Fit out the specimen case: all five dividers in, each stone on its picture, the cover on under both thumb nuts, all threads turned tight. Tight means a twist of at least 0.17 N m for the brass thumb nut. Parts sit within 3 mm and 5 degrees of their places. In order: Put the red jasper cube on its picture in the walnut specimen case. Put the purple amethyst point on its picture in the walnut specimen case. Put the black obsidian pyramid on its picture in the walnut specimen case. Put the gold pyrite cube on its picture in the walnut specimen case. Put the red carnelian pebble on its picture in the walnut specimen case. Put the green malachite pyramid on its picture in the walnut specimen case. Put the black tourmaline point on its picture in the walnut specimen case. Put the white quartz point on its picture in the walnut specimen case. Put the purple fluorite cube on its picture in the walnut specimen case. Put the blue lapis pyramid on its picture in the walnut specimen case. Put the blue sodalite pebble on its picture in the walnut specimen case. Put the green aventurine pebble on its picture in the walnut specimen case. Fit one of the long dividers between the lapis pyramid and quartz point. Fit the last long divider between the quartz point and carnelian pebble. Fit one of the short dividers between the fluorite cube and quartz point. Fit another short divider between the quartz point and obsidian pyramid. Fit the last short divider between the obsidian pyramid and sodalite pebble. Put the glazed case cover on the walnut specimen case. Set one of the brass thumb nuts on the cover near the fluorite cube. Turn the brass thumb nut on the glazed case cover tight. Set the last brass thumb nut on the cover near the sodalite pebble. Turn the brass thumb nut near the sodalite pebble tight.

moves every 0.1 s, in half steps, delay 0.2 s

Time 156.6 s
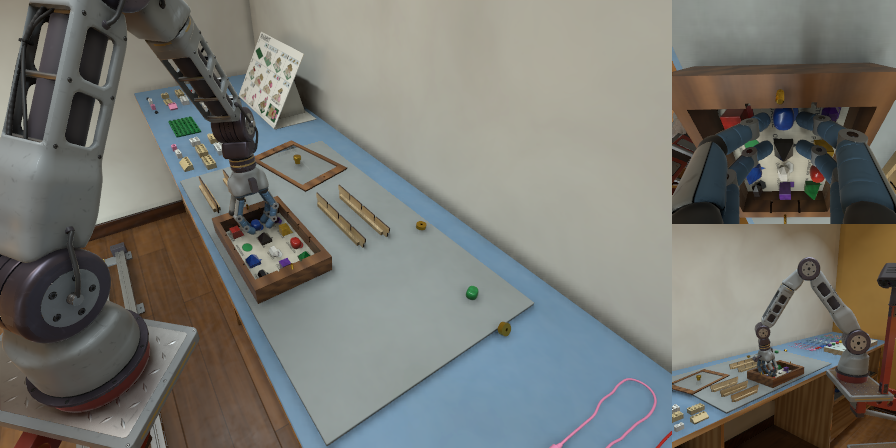C539 R451645434511598483584500555036t518474647i518526647m482526647r482474646e424508393

R571470470503526498500i500506500
R590478463508540497500
R598484460510552496500
R599490459511560498500
R598494457511568498500
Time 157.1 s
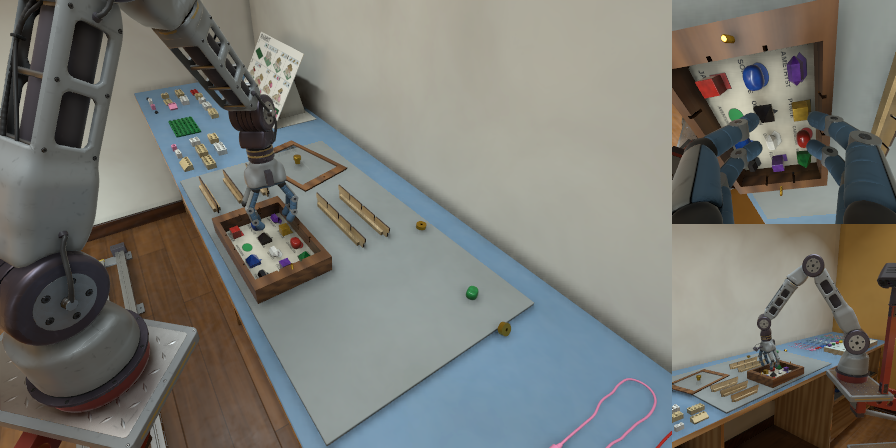C539 R467638427508599485594497533054t518465647i518535647m482535647r482465646e432504383

R600496456511572498500
R600500456511574498500
R601500458509574499500
R601500458507574503500
R600500456507576503500
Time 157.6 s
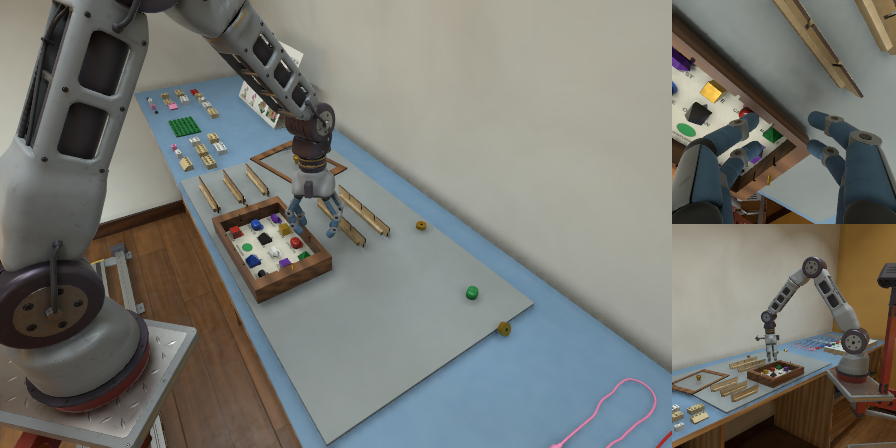C539 R494637416501600492595496468054t518465647i518535647m482535647r482465646e447507376

R600500456505576504500
R599500459503576505500
R601502458503574505500
R601500458501574506500
R601500458501574509500
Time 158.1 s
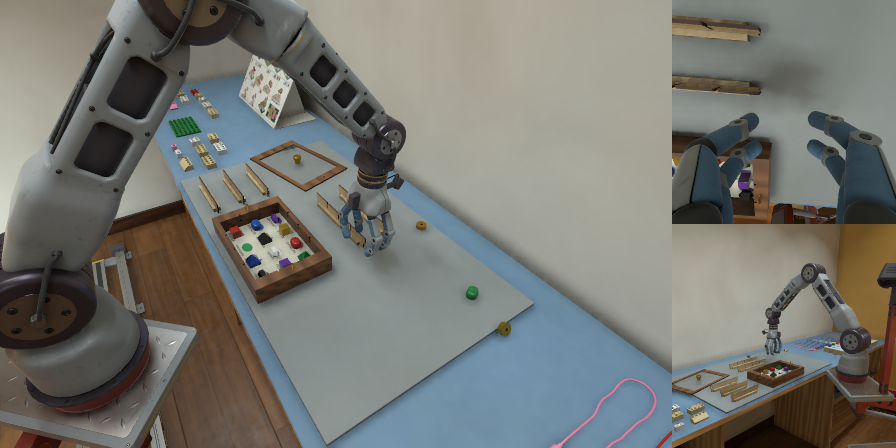C539 R524637404493600500544503410054t518465647i518535647m482535647r482465646e464515369

R599502459499574510500
R600506456499572510500
R600510456497568511500
R598514457497560511500
R593520460496548509500
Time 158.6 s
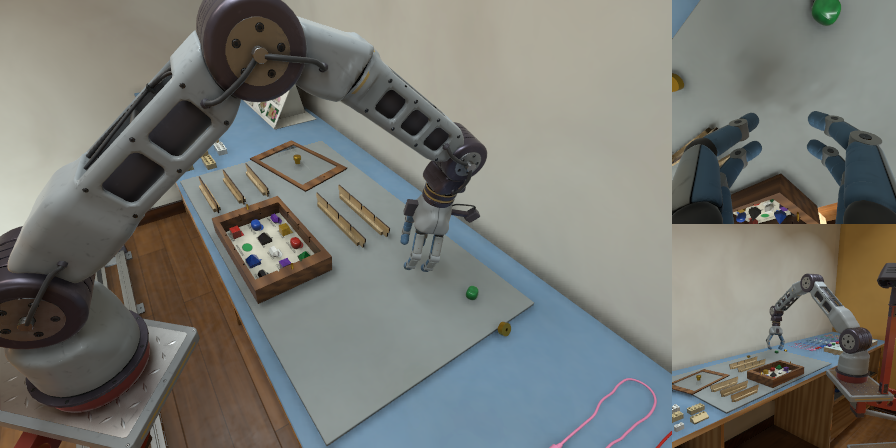C539 R549637394486599507484505401054t518465647i518535647m482535647r482465646e482531361

R585524463497538507500
R567524472498524504500
R545522481500512500500
R524516492
R510506496
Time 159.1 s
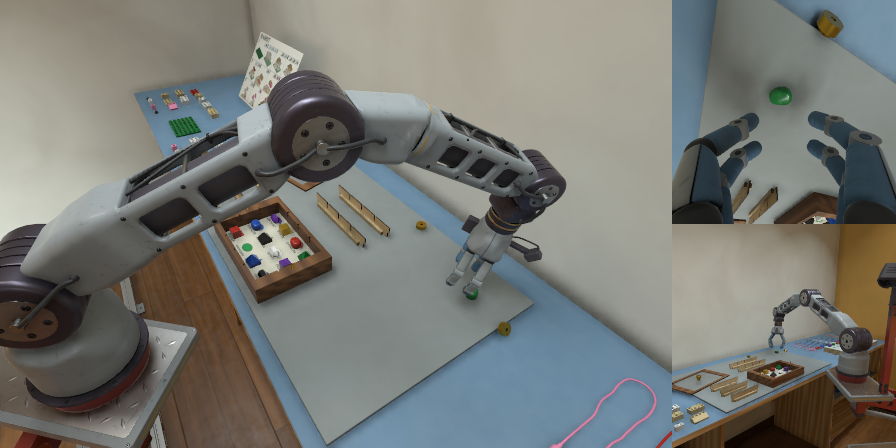C539 R571643384482598510449500414054t518465647i518535647m482535647r482465646e496552357

hold
R500500500
hold
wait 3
R498512504498498501500t500504500i500496500m500496500r500503500
R496526505498496501500t500508500i500493500m500493500r500507500
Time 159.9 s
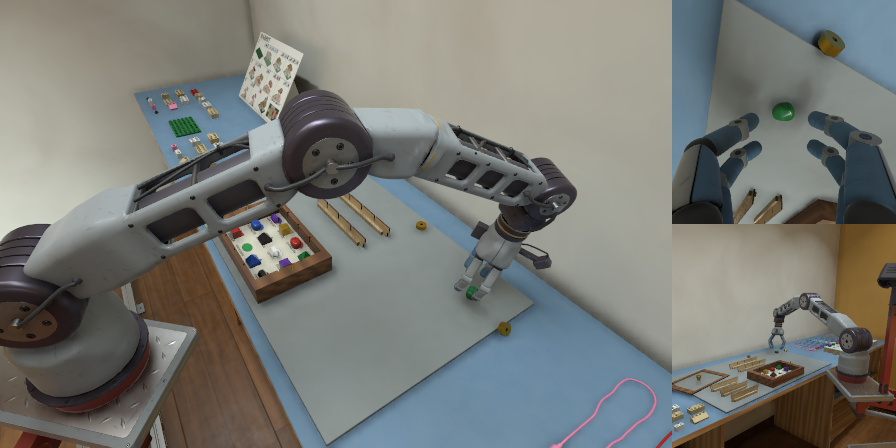C539 R573644384483598511449500414054t518465647i518535647m482535647r482465646e496553356

R494534506500496500500t500510500i500490500m500490500r500510500
R493530504500496500500t500511500i500488500m500489500r500511500
R495522503t500506500i500489500m500489500r500511500
R498514501t500506500i500494500m500495500r500505500
Ri500496500m500495500r500505500
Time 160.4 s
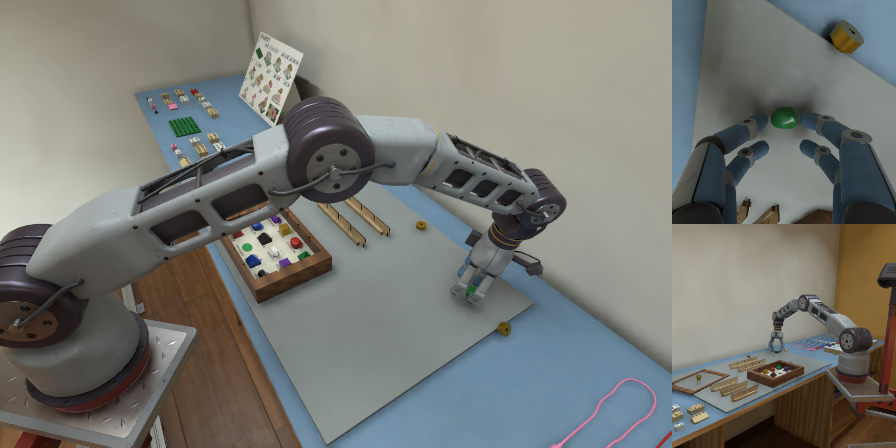C539 R571651385482598510451499413028t518478647i518522647m482523647r482477647e497556358

Rt500505499i500495499m500495499r500504499
Rt500506498i500492497m500493498r500506498
hold
Ri500493498
R498498501m500499500
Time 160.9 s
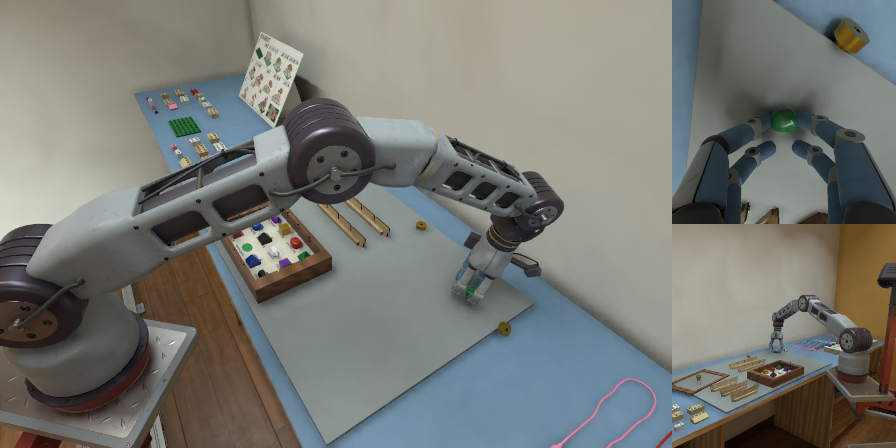C539 R571652385482598510451500413023t518480647i518519647m482515645r482484645e497556358

R494488501500498504500
R486474504500494504500
R470458509501482502500
R450446517501466497500
R429450523500446493500
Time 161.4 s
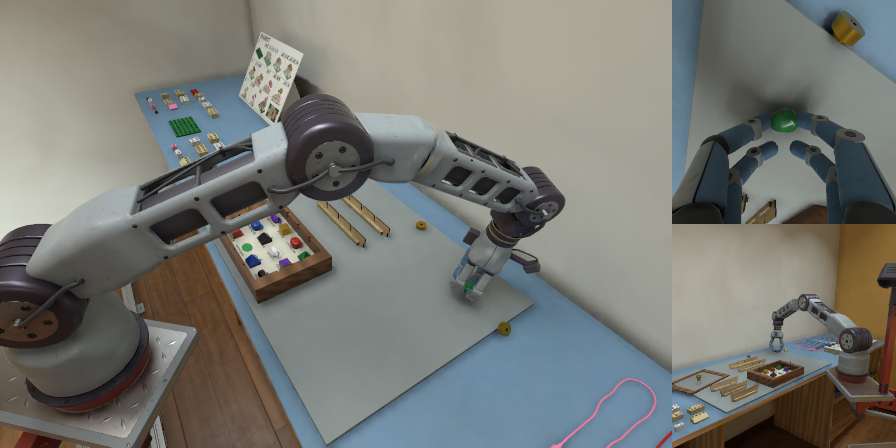C539 R568647386479597509457499410023t518480647i518519647m482514645r482485645e495552358

R419460525499432491500
R417474526500424493500
R419486525500420493500
R422494523500420493500
R427496522500420493500
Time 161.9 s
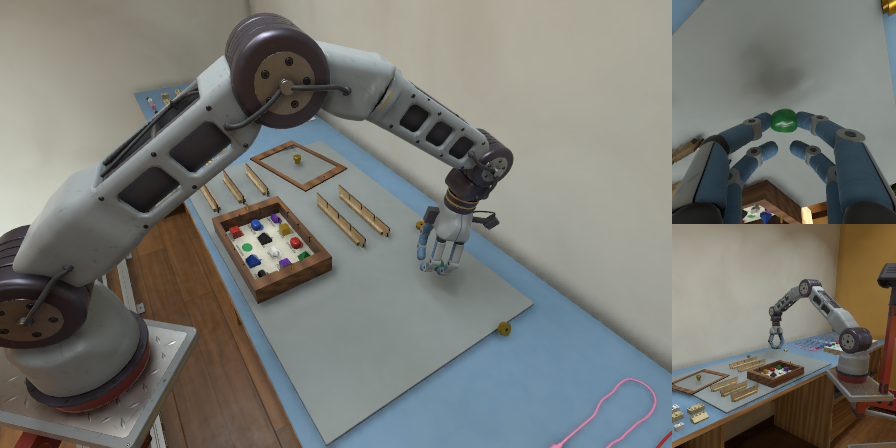C539 R547638392485599497518500402023t518480647i518519647m482514645r482485645e480529364

R430500520500420496500
R430500520498420497500
R431500522498420497500
R429498523499420498500i500494498r500500501
R430500520499420498500
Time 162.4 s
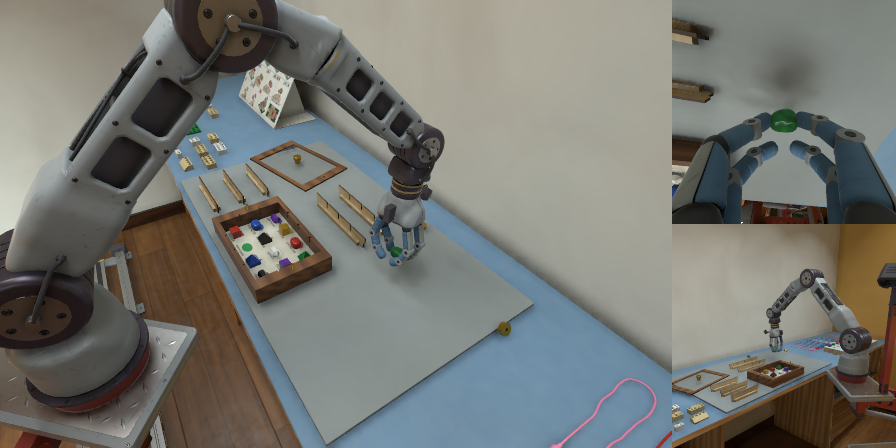C539 R528638397496599488581496441023t518480647i518519647m482514645r482485645e466517369

R430500520497420499500
R430500520497422499500t500504499m500501500r500499500
R430500520497422499500i500495499
R430498520496420500500t500503499m500502500r500498500
R430500520496420500500
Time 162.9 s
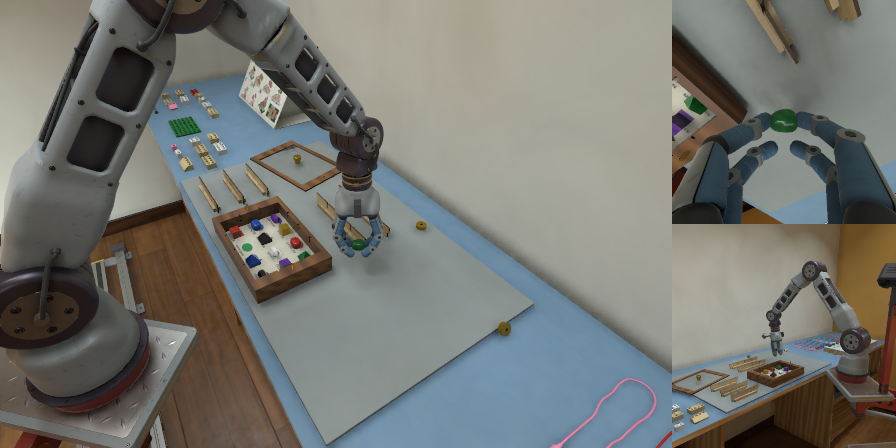C539 R509638403507599487599494512023t518480647i518519647m482515645r482484645e452508372

R430500520496422500500
R429500519496422500500t500504499i500493498m500499500r500501500
R429500519496420500500t500505498i500492497m500497499r500503499
R430498520494420499500t500506498i500491497
R430500520494422499500i500492498
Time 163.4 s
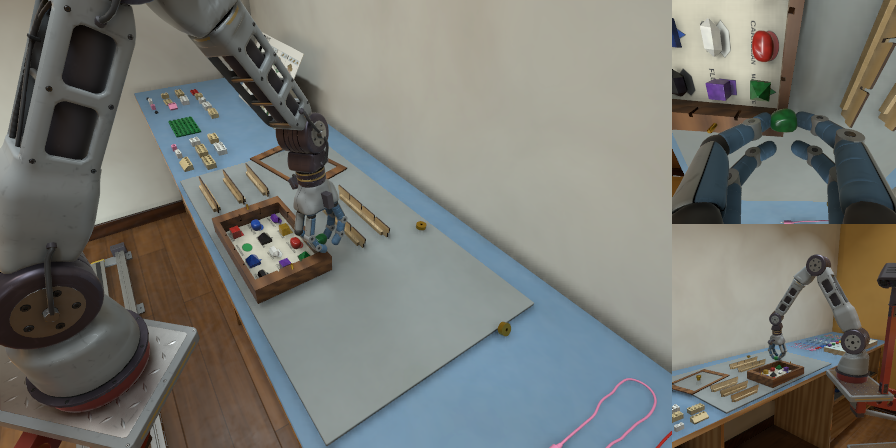C539 R490638408517598491564496577023t518480647i518519647m482515645r482484645e439502373

R430500520494422499500i500493498
R427500520494422499500t500505499
R424502522494422499500m500500501
R416504524497422499500m500501501r500499501
R410508526497424499500t500504499i500494498
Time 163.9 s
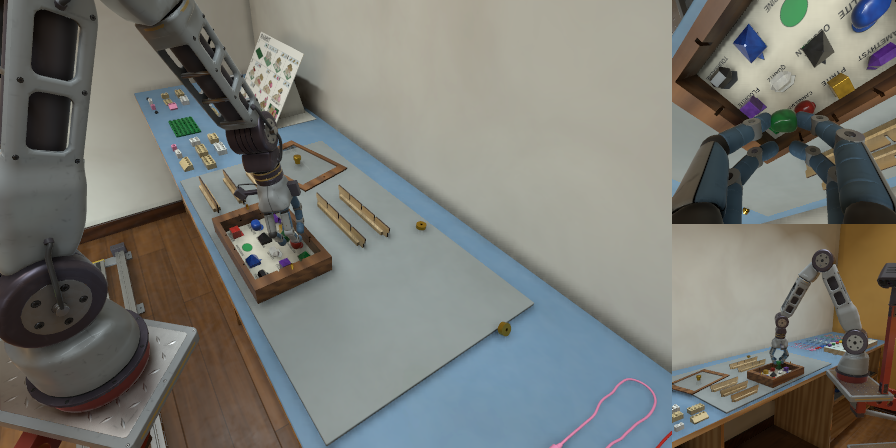C539 R471638414523597500495501600022t518480647i518519647m482513645r482486645e427497372

R413514524498438501500i500495499m500502501r500498501
R422520523500454504500t500503499i500496499m500503501r500498501
R446522515503474505500r500497500
R468522509503488505500t500502499i500496499m500502500
R486514504i500497499m500502500r500498500
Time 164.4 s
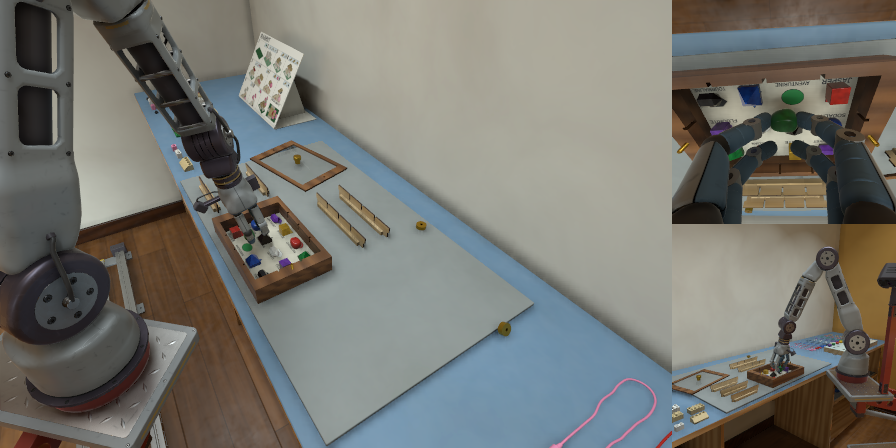C539 R449642420519598511446501584023t518480647i518520647m482516646r482483646e419497374

hold
Rt500504499i500494498m500499499r500502500
Rt500505499i500493498m500497499r500503499
hold
Ri500493498
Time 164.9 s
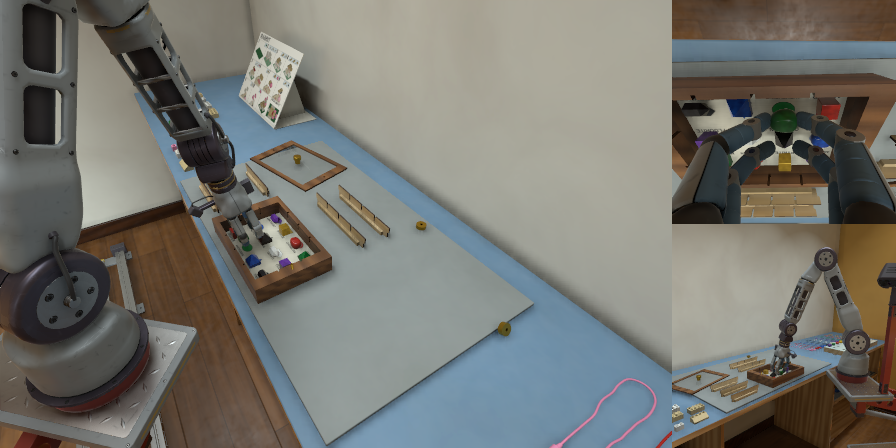C539 R448643421517598512445500584023t518480647i518519647m482516645r482483646e419497376

hold
Ri500494498
Rt500503499i500495499m500501501r500499501
Ri500496499m500502501r500498501
R500502500t500502499
R499510498500502500500i500496499m500502501r500498501
R498520497i500497499m500502500
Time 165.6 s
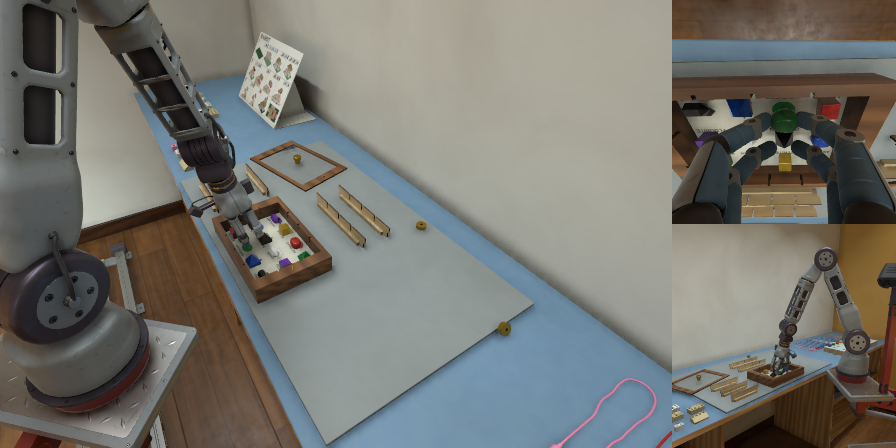C539 R448643421517598512446500584023t518480647i518520647m482516646r482483646e420497376

R499524498500502500500r500499500
R499522498i500496499m500500499
R500516500t500504499i500494498m500498499r500501499
R500510500t500505499i500492498m500496499r500503499
hold
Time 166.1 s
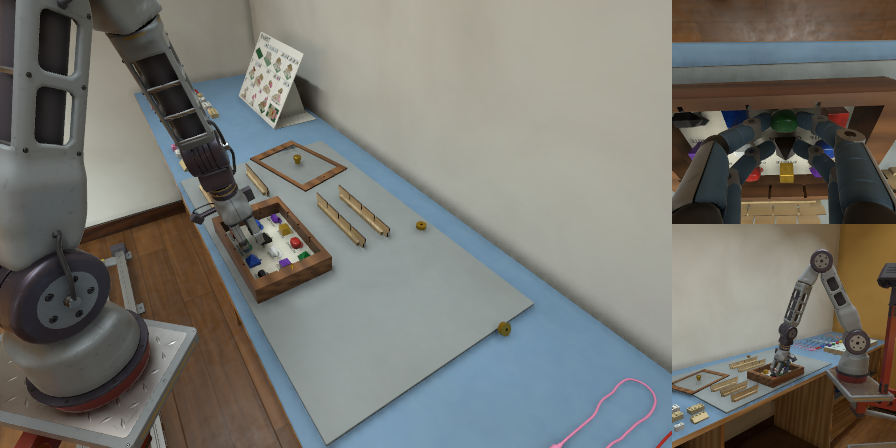C539 R447649420517598511447500585023t518480647i518520647m482517645r482482646e422500381

Rm500498500
Ri500493498
Ri500494498m500501500
Rt500503499i500496499m500501500r500499500
Rt500501500i500499500
Rt500499500i500501500
hold
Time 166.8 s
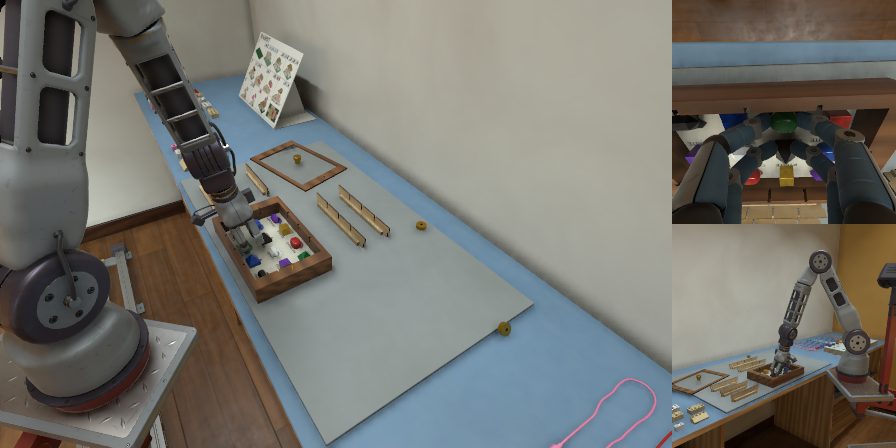C539 R447649420517598511447500585023t518480647i518520647m482515645r482484645e422500381

Rt500499500m500501500r500499500
Rt500499500i500501500m500502500r500498500
Rt500497500i500503500m500504500r500496500
Rt500496500i500505500m500507501r500495501
Rt500497499i500503499r500495501
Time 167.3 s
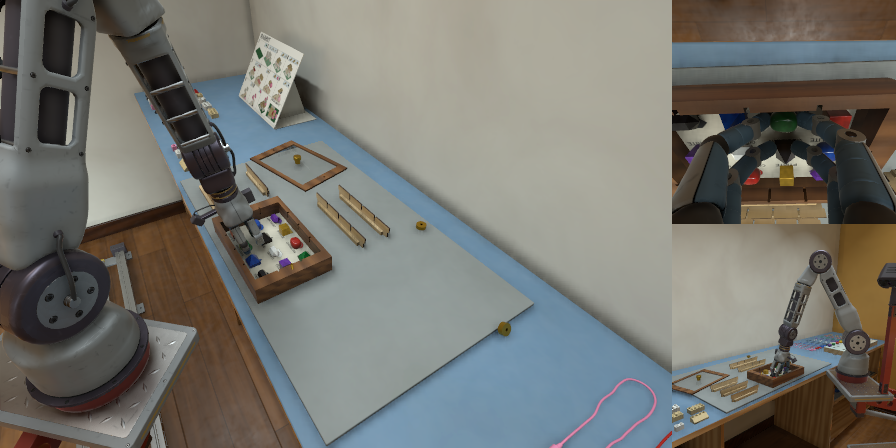C539 R447649420517598511447500585027t518478647i518522647m482517645r482482645e422500381

Rm500505501r500496501
hold
Rm500502500r500498500
hold
Rt500501500m500501500r500499500
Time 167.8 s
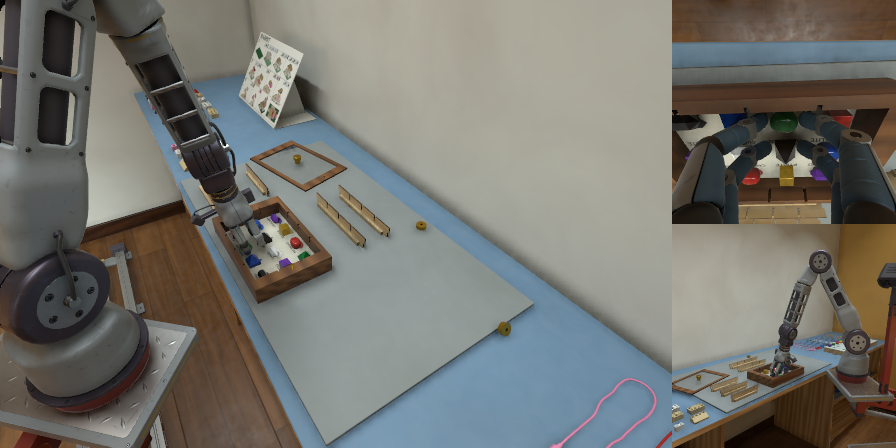C539 R447649420517598511447500585033t518476646i518524646m482524646r482476646e422500381

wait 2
Rt500503500i500497500m500497500r500503500
Rt500505500i500495500m500496500r500504500
Rm500496500r500504500
Rt500501500i500499500m500499500r500501500
Rt500503499i500495499m500495499r500505499
Rm500496499r500504499
Rm500496499r500504499
